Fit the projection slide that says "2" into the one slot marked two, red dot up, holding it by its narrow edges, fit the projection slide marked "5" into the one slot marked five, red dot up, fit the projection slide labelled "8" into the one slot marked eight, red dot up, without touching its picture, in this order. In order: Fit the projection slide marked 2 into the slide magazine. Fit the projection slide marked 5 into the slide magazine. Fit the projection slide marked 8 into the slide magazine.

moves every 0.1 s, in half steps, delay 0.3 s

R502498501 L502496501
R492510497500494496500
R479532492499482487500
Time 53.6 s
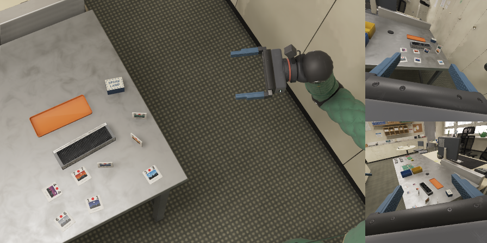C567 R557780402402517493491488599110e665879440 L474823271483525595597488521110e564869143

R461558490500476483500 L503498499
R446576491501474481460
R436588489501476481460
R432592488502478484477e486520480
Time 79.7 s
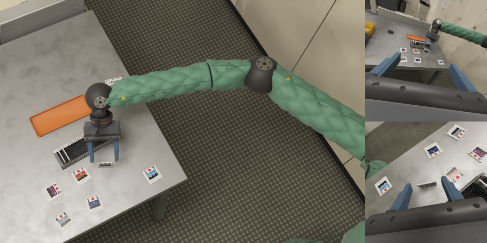C567 R468872369505573432400500493066e591820426 L474823271483525595597488521110e564869142

R504508501
hold
hold
R502496501500500500479
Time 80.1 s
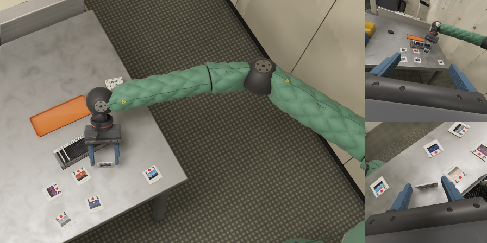C567 R468875368505573432400500493066e591822425 L474823271483525595597488521110e564869142

hold
hold
hold
hold
hold
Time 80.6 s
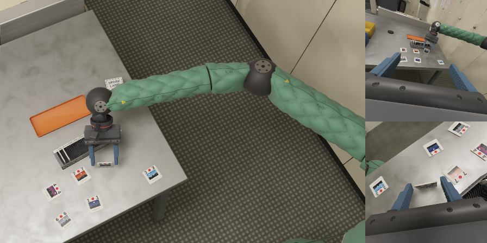C567 R468876368505573432400500493052e591823425 L474823271483525595597488521110e564869142

R504498501499500502495
R504494501499502502500
R502474501500506500500
R496452500500514500500
R486446503500526500500
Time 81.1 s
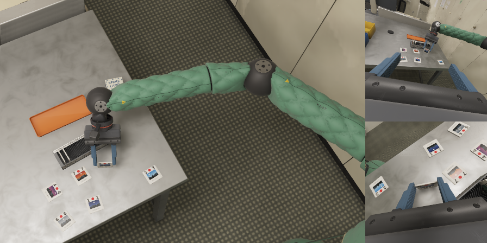C567 R468876368505573432400500493049e591823425 L474823271483525595597488521110e564869142

R478454507500534500500
R471464510500538500500
R464472512499540502500e497484501
R459482513499542502500e492486497
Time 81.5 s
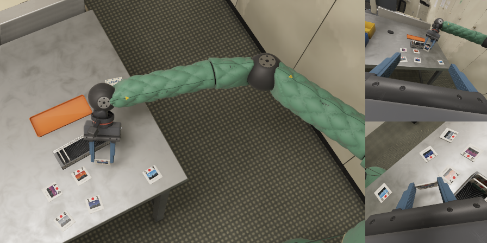C567 R466869368498573432400500503049e593820428 L474823271483525595597488521110e564869142

R456484516500540500500e487490489
R453488517500540500500
R451490518499540502500
R453496517499540502500
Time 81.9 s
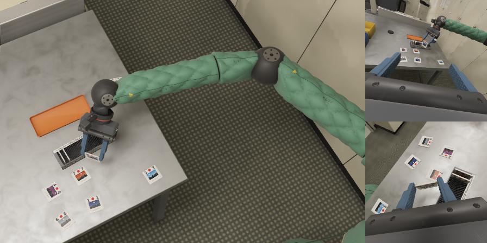C567 R457863371477573436406500534049e595815431 L474823271483525595597488521110e564869142

R458498516500540500500
R462498516500542500500
R469500516502540501500
R476506514501540503500
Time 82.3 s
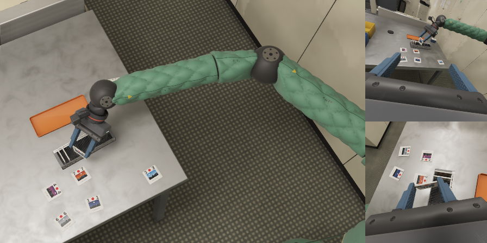C567 R447862374460573445419501559049e594813430 L474823271483525595597488521110e564869142

R481510510499536502500
R492512505500524500500
R499514504
hold
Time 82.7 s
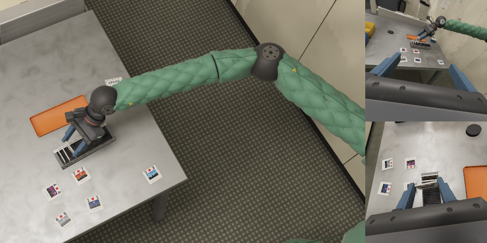C567 R441863377447573457437500578049e593808430 L474823271483525595597488521110e564869142

hold
R504496500
hold
hold
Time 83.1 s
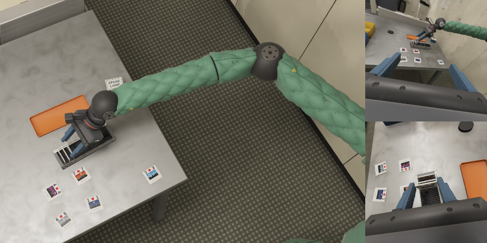C567 R439866378443573463445500584049e593807430 L474823271483525595597488521110e564869142

hold
R502498501
R500498500
R500500500
R503500499
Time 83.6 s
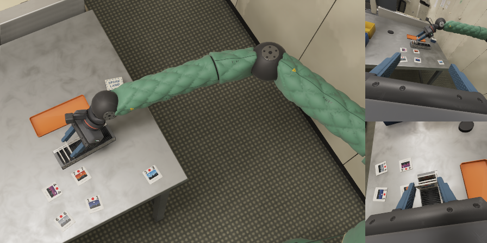C567 R439866378443573463445500584049e593807430 L474823271483525595597488521110e564869142

R504502500
R504504501
R502506501
R502508501
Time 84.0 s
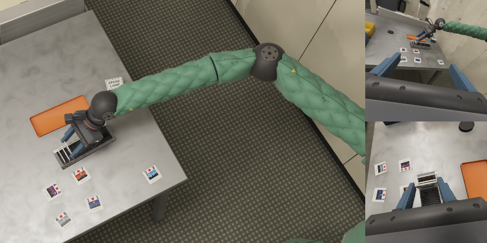C567 R439867377443573463445500584049e593808430 L474823271483525595597488521110e564869142

hold
hold
hold
hold
